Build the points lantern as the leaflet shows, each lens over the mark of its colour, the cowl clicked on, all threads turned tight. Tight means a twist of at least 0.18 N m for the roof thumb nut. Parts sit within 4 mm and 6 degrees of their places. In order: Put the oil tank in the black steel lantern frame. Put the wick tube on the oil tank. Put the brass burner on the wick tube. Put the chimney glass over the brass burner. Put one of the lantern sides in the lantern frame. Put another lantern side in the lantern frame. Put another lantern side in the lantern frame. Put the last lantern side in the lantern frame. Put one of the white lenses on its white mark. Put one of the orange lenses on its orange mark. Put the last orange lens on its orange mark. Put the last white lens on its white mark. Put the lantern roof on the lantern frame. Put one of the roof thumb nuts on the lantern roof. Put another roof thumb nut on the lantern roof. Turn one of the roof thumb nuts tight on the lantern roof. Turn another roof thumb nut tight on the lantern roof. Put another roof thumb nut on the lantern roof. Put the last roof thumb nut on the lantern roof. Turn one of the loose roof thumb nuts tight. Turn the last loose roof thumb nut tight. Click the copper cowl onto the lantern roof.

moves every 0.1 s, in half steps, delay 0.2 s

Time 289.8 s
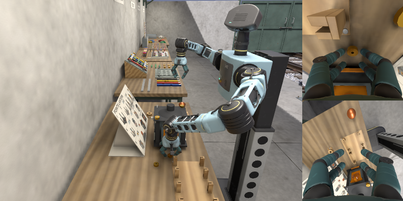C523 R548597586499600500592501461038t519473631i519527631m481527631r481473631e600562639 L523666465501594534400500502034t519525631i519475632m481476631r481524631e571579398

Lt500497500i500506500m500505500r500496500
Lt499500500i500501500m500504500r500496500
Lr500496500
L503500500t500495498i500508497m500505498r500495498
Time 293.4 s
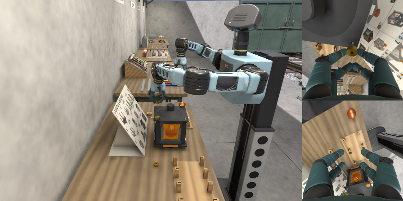C523 R548597586499600500592501461038t519473631i519527631m481527631r481473631e600562639 L507614522494594534401499485019t519516630i519481631m481495626r481507626e544560434

Li498521492
L502498496i498521492
L503498494i498521492
Li498521492
Li498521492
Li498521492
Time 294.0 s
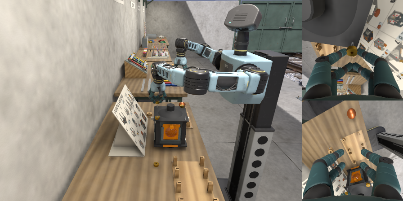C523 R548597586499600500592501461038t519473631i519527631m481527631r481473631e600562639 L506614522494594534401499485019t519516630i519481631m481495626r481507626e544560434

Li498521492
Li498521492
Li498521492
L500502497501500499500i498521492
L499504499502500496500i498521491
L499508499i498521491
L500510500i498521492
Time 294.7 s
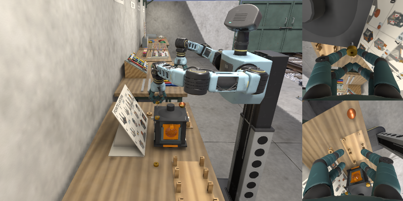C523 R548597586499600500592501461038t519473631i519527631m481527631r481473631e600562639 L506614521495594534401500485019t519516630i519481631m481495626r481507626e544560434

L501512499i498521492
L503514497i498521492
L503514497i498521492
L503514497i498521491
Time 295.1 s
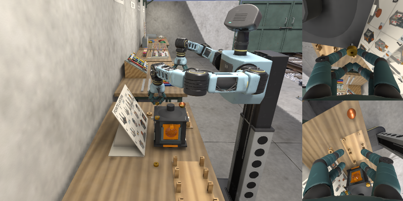C523 R548597586499600500592501461038t519473631i519527631m481527631r481473631e600562639 L506616522496594534401501485019t519516630i519481631m481495626r481507626e544561435

L503512497i498521491
L503512497i498521491
Li498521492
Li498520492
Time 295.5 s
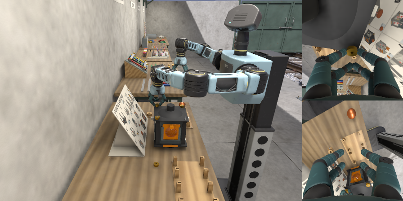C523 R548597586499600500592501461038t519473631i519527631m481527631r481473631e600562639 L506619521496594534401502485019t519516630i519481631m481495626r481507626e543562435

L503498497i498520492
Li498520492
Li498520492
Li498520492
Li498520492
Li498520492
Lt500491497i499515495m500505498r500495498
L501498499t500497500i500504499m500501500r500499500
Lt500501500i500499500m500499500r500501500
L501496499t500503500i500497500m500497500r500503500
Lt500505500i500495500m500493501r500507501
L501494499t500510500i500490500m500485503r500514503
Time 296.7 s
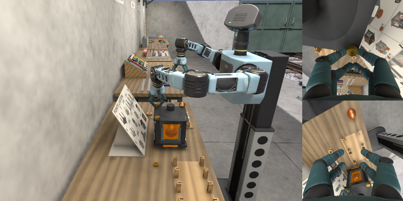C523 R548597586499600500592501461038t519473631i519527631m481527631r481473631e600562639 L506619521496594534401501485021t519517631i519480631m481494627r481507627e543563434

L503492497t500508500i500494500m500484503r500514503
L503484497i500498500m500487503r500512503
L503476497m500492502r500508502
L502466496500498500500i500501500
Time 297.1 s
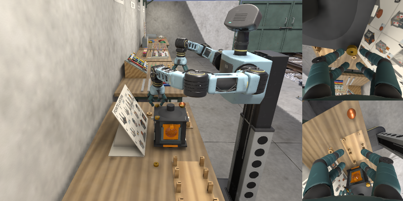C523 R548597586499600500592501461038t519473631i519527631m481527631r481473631e600562639 L506619521496594534401501485037t519526631i519472631m481482629r481519629e543562435

L502462487500492500500m500497500
L502470468497474500500m500498500
L501482438494450500500r500501500
L501494402492420497500e528474434
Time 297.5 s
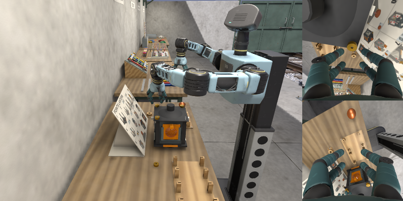C523 R548597586499600500592501461038t519473631i519527631m481527631r481473631e600562639 L506614521496594534401501484038t519527631i519473631m481474631r481526631e544560434

L498498374489396494500e538470422
L496498354489380491500e543472423
L496498346489372488500e544476430
L495500344490368487500e545482434
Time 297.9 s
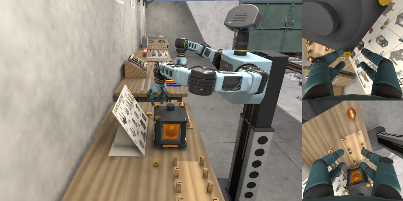C523 R548597586499600500592501461038t519473631i519527631m481527631r481473631e600562639 L505612508485595527415501448038t519527631i519473631m481473631r481527631e548556424

L493504343492366486500e542492443
L493516343495366486500e542502446
L493536340498366483500e539512451
L493566340500366483500e536526454
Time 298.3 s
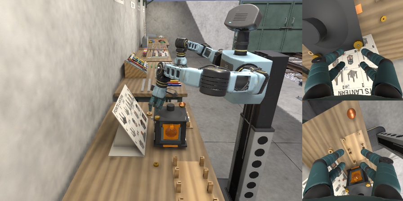C523 R548597586499600500592501461038t519473631i519527631m481527631r481473631e600561639 L504612482479597508472501404038t519527631i519473631m481473631r481527631e555553412

L493596346502370484500e533534460
L494622361503386489500
L497636387503406492500
L499640421503436494500
